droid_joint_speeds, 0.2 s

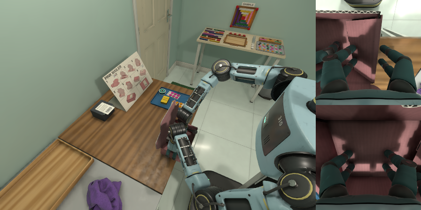R joints 81 18 -124 83 84 -52 -20, 439 -81 777, 0 0 -100, 0 100 0, 68, tips 19 -42 131, 19 43 131, -19 43 131, -19 -43 131. L joints 31 13 -53 86 32 -97 -41, 436 51 812, 0 0 -100, 1 100 0, 52, tips 19 33 131, 19 -35 131, -19 -36 131, -19 33 131. Torso joints 756. Base. Camera 343 461 1636, 29 -62 -72, -90 -43 0

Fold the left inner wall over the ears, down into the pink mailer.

[0.00, 0.00, 0.00, 0.00, 0.00, 0.00, 0.00, 0.33, -0.004, -0.006, -0.001, 0.000, 0.000, 0.000, 0.000, 0.000, 0.000, 0.000, 0.000, 0.000, -0.03, 0.03, -0.01, -0.02, -0.01, 0.05, -0.02, 0.58, 0.000, -0.005, 0.000, 0.000, 0.000, 0.000, 0.000, 0.000, 0.000, 0.000, 0.000, 0.000, 0.000, 0.000, 0.000, 0.00]
